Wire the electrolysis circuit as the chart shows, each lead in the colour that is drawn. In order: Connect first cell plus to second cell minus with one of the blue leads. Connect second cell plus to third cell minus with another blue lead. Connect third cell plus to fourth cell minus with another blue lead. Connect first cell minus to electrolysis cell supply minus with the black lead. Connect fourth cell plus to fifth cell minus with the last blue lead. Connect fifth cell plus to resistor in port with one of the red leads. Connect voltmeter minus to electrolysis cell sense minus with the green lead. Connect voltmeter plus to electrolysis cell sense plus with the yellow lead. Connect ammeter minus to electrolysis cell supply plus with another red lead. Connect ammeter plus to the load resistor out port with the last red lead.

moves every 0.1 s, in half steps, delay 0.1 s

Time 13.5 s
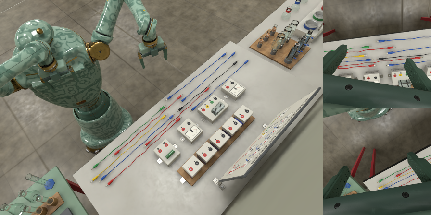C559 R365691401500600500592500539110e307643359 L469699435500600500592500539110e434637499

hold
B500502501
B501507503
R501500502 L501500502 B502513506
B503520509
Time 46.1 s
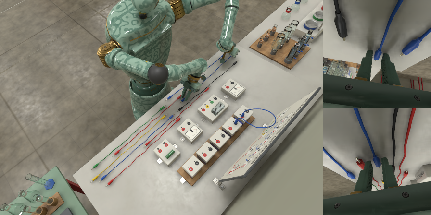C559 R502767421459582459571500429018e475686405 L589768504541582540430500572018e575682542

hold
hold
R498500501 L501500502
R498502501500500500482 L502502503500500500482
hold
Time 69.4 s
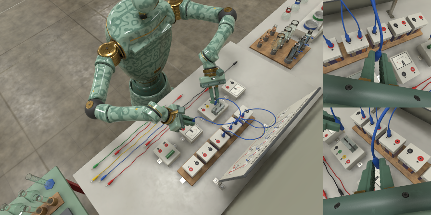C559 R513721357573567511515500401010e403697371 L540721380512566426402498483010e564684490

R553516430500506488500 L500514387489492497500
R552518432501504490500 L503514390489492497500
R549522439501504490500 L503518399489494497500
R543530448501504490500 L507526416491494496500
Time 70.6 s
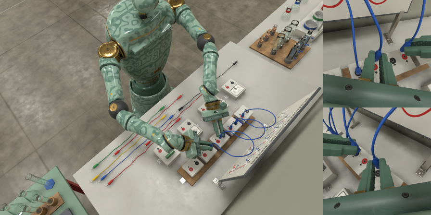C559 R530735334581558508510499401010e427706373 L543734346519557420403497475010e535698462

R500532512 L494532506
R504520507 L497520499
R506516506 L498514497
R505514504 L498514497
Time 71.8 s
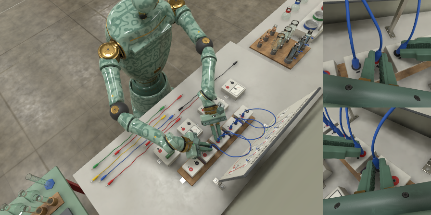C559 R530745337582557508510499401010e426712374 L542744346519557420403497475010e533704462

R501530502501500506500 L500528500507500503500
R501534502503500508500 L500532500
R501530502 L499526503507500503500
hold
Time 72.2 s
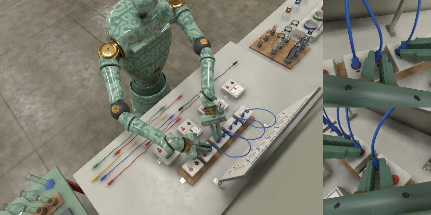C559 R530746337582557507510499400010e427713375 L542745346519557420403497475010e531705461

hold
R501512502500498504500 L498510501506500501500
R501498502501498502500 L498498501502500499500
R501494502 L498496501500500500500
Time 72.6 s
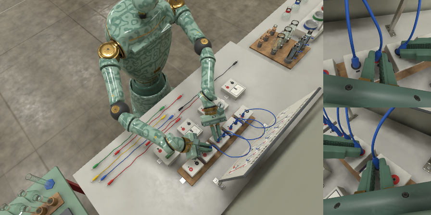C559 R530746337582557508510499401010e427713374 L542745346519558420403497475010e532705461

R501494502498500501500
hold
L498494501
hold
L499496503
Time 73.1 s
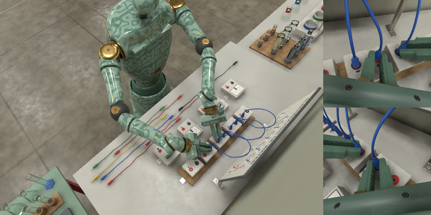C559 R530746337581558508510499401010e427712374 L542745346519558421403497475010e533704462

R501496502499500498510 L498498501497500499510
R501496502499500498508 L498498501499500498508
R499498503 L498498501500500500500
hold
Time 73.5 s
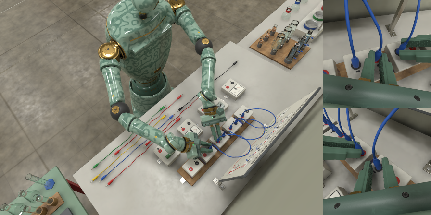C559 R531746337581558508510499401018e427712374 L542745346519558421403497475010e533704462

R498500501
hold
R498496501 L500498504
R486478500 L498480515
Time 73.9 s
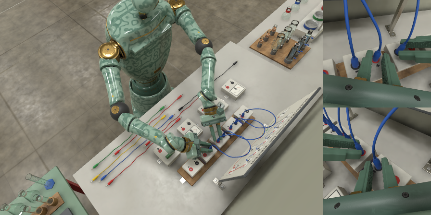C559 R530746337581558508510499401018e427712374 L541745346519558420403497475018e533704462

R471458499 L496460531
R466450507498498504500 L496452543503502498500e557460531
R467460516496498509500 L499460552508504497500
R475480527493494516500 L509482565518510496500
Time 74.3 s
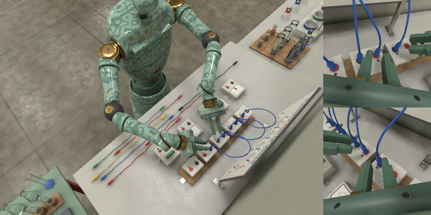C559 R525738337580559508511498401018e421709372 L541737353519558421403498476018e542699466

R483500537490492522500 L520502577528514492500
R488508545488492526500 L526512580531516490500
R487512548489492528500 L526514580532516492500
R486512546489490528500 L526516583532518492500
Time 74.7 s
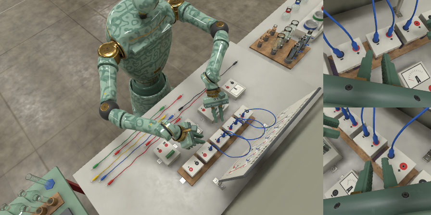C559 R521738345569572506517493402018e417703371 L545737368515571431401508486018e553692475

R489512547487490529500 L526516583532518492500
R489514547487490529500 L528516584531516490500
R486512546489490528500 L528514584531516490500
R486512546489490528500e523464502 L527512585534518491500
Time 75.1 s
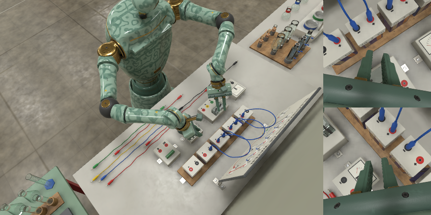C559 R518741355552586504526489404018e420697371 L551740386513584447401516501018e560686484

R487512548487492529500e528464504 L527512585534518491500
R487510548487492529500 L529512585532516492500
R486512549489490528500 L529512585532516492500
R485510547489490528500 L529510585531516490500
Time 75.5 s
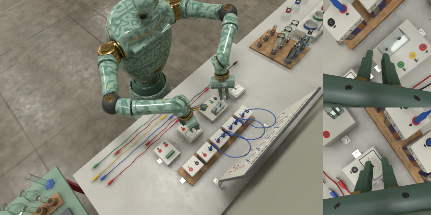C559 R516743365533595498535486407018e425690371 L557743403513593466404521519018e565680491

R485510547487492529500 L528510586531516490500
R487510548487492529500 L529510588532516492500
R487510548487490529500 L531510589532516492500
R486510549489490528500 L531510589531518490500
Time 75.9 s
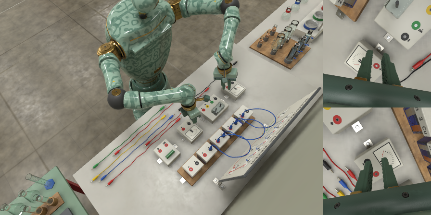C559 R513746375512599491544486411018e433685374 L563745422517597485409522535018e567675498

R486510549489492528500 L531508589531518490500
R487510551487492529500 L531508592534516491500
R487510551487490529500 L532508590534516491500
R485510552489490528500 L534508592531516490500
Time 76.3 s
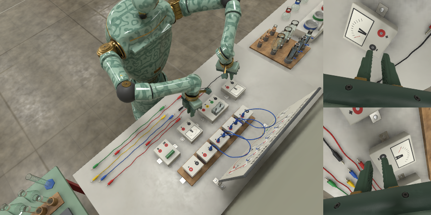C559 R510748386492598482552489416018e444680379 L569747441524597505416518551018e569670505

R485510552489492528500 L533508595531516490500
R484510550488492526500 L533508595531516490500
R486510549488492526500 L534510592531516490500e512506535
R486518553489492528500 L531516589530516491500e517522534
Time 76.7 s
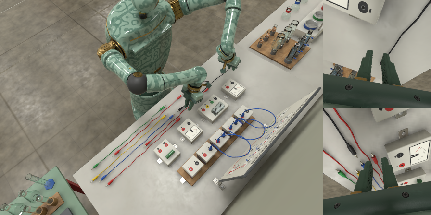C559 R506750396474593472560493420018e455677386 L577750461533592522425512565018e569666512

R486526558489492528500 L530524583530516491500e514530531
R488532557490492522500 L527530570526514493500
R488534550493494519500 L518534555520512495500
R492524529 L510524531511506495500
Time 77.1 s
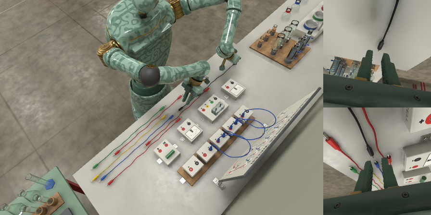C559 R504756408459584463565498424018e467678397 L583756478541584536433502574018e573671519

R497508511499498503500 L504508510505502497500
hold
R498498501500500500500
R499502498 L501502502
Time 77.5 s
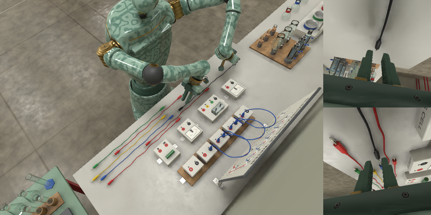C559 R503758411457582462566500425018e471680400 L584758480544582538434500575018e573672518

R488516491 L508518509
R475530483 L514532515499498503500
R474532481 L515536517
R482528486 L513530513
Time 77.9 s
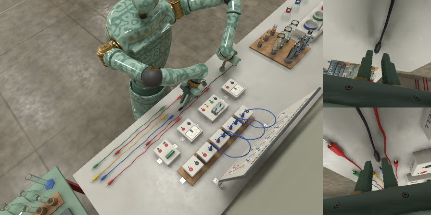C559 R500763408457582462566500425018e469682398 L586763482542582538433500575018e574675519

R484524489 L512524511
R488522491 L510520508
R492512495 L506512506
hold
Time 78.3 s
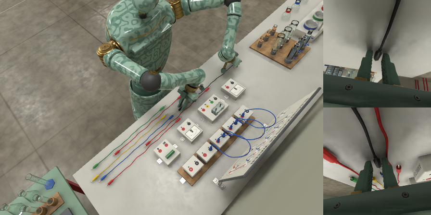C559 R497768406457582462566500425018e467685395 L589768484542582538433499575018e575678521

hold
hold
R498500501500500500482 L498498501500500500482
hold
hold
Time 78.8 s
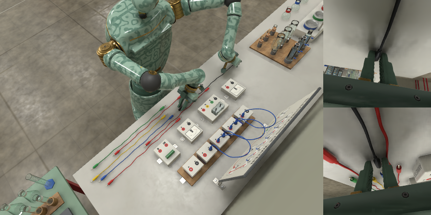C559 R497768406457582462566499425011e467685395 L589768485542582538433500575011e575679521

hold
R501482502503502498500 L496482498497498502500e503498520
R504450502510508489500 L491450496491494508500e503492543
R507424503513514483500 L485424498486492516500e499474559
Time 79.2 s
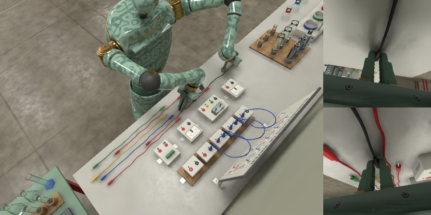C559 R497765406458583464565500424010e467685394 L588765484541584537433500574010e575679522

R508412505513516483500 L483414499484490517500e494466555
R509412506514518482500e481472488 L481414495484488517500e492470552
R512416509514518477500e453470473 L477418493481488519500e489476551
R512424509515520474500 L471426492479488520500
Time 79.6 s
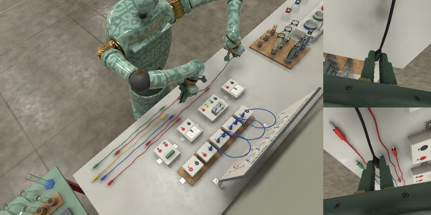C559 R500747407467592478555499416010e458676388 L585747483527592528427500569010e574673535

R514434508514520473500 L467434492477486519500
R517440508513522471500 L465440489477486519500
R518444510513522471500 L462446488476486517500
R521448508513520471500 L463450485476486517500
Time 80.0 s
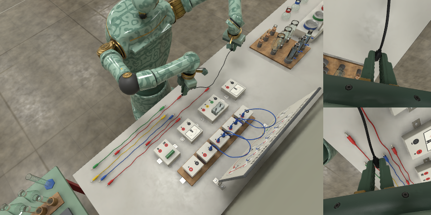C559 R503733409485598491541497409010e448672383 L578733481511598513421501561010e572670545

R526452505510520470500 L466454483474488519500
R530460503508522471500 L467460478474488519500
R534466498508522471500 L469466472474486516500
R540470492507520470500 L472472466474486516500
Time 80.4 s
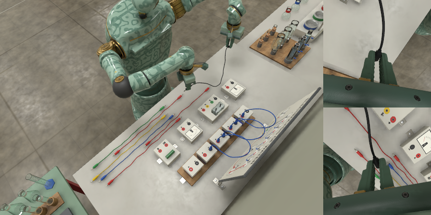C559 R510723410506600499525497403010e442672380 L570723477498600494415502553010e571672552

R545476489506520468500 L474478462472488515500
R551482487503520467500 L475484456471488513500
R555486482502522468500 L478488453471486513500
R556490480502522468500 L478492450471486513500
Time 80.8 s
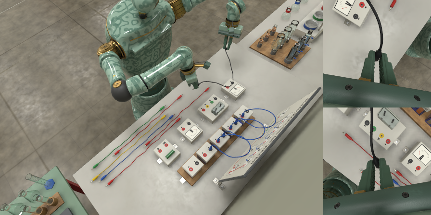C559 R520719407529596499509497400010e439676378 L565718468489596473410502543010e571675554

R559494478499522468500 L479496447471488513500
R562498475499522468500 L481500443471488511500
R568500472499520468500 L482504441471488511500
R574502471497520469500 L479510435470486512500e505514490
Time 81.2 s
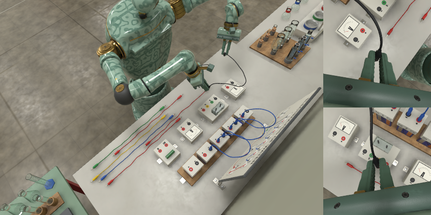C559 R533718402550586493491497400010e441682377 L561718456485587453406502534010e572679554

R578504470497522469500 L478516431470486512500
R586508468497522469500 L477524425471486511500
R596514464495522470500 L474534417470486509500
R602520463493520474500 L472546414472488508500
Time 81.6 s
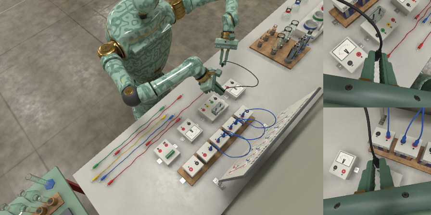C559 R551719395566573482475499403010e447689379 L557722440484573434403499523010e574683549

R604524464492518476500 L472556414476490508500
R599530467492516479500e565530552 L473562418480490505500
R588536471492514484500e561512554 L475564426483492503500
R566540478493510488500e550508547 L481564443488494503500
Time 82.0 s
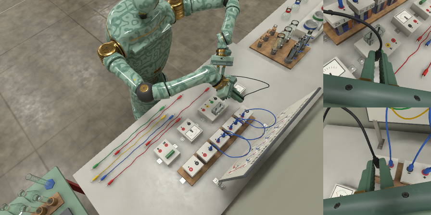C559 R573726387573561470463500407010e461697388 L551734422486561422401497516010e577690536

R539546483496506493500e531520530 L495562465
R516540492e512522516 L502546485497498499500
R503520498 L500522496
L498504501
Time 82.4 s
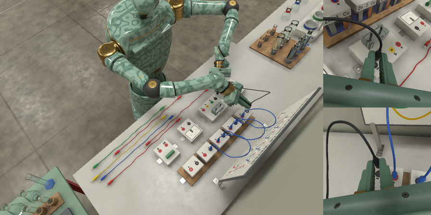C559 R581734384575557466459499409010e468700396 L551745415487557419401496513010e576699528

hold
hold
hold
hold
